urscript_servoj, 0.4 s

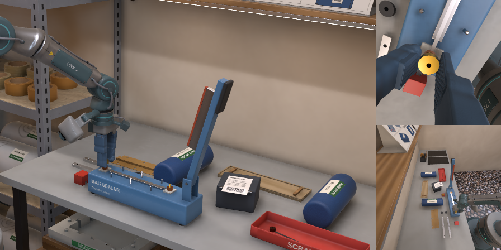R joints 36 18 108 -1 55 -118, 428 -290 102, -2 -1 -100, -99 13 2, 23. Torso joints 19. Base. Camera -1101 -1032 854, 90 28 -34, 31 -95 4
servoj([0.6231, 0.3181, 1.8764, -0.0167, 0.9544, -2.0555])
rq_move(190)
set_torso([0.019])
set_base([0.000, 0.000, 0.0000])

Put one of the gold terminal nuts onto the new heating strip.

servoj([0.6230, 0.3250, 1.8862, -0.0172, 0.9363, -2.0547])
rq_move(254)
set_base([0.000, 0.000, 0.0001])
